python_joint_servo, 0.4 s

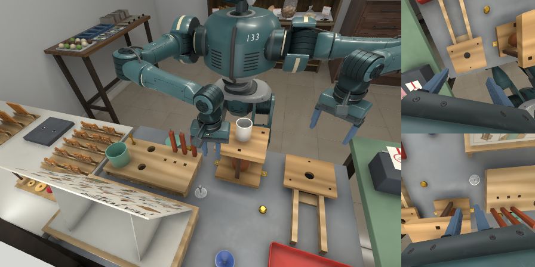R joints 97 14 -97 91 -83 85 69, 439 2 912, -1 -1 -100, 14 -99 1, 28. L joints 124 84 -112 130 -79 97 16, 319 334 972, 1 0 -100, -51 -86 0, 87. Torso joints 340. Base. Camera 851 144 1418, -66 -28 -69, -32 94 -7
right.servo_j([1.689, 0.240, -1.700, 1.595, -1.452, 1.476, 1.206])
right.gripper.move(0.028)
left.servo_j([2.171, 1.461, -1.951, 2.267, -1.387, 1.692, 0.271])
left.gripper.move(0.087)
torso.move(0.340)
base.move(0.000, 0.000, 0.000)

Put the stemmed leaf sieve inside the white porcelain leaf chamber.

right.servo_j([1.542, 0.266, -1.792, 1.463, -1.574, 1.343, 1.180])
